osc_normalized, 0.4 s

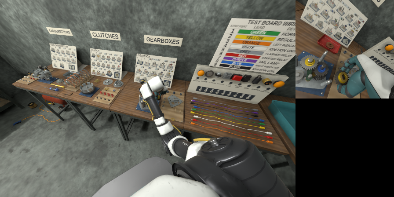R 489 -365 160, 0 0 -100, 57 -82 0, 37, tips 14 17 124, 24 69 126, 7 69 124, -10 41 57, -22 41 52. Base. Head -29 46. Camera 63 -43 688, 61 -33 -72, -48 -88 0

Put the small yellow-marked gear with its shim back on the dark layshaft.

[0.333, 0.130, -0.108, 0.000, 0.000, 0.000, 0.54, 0.000, 0.000, 0.000, 0.000, 0.000, 0.000, 0.000, 0.000, 0.000, -0.004, 0.010, -0.007, -0.004, 0.008, -0.006, 0.000, 0.000, 0.000, 0.000, 0.000]
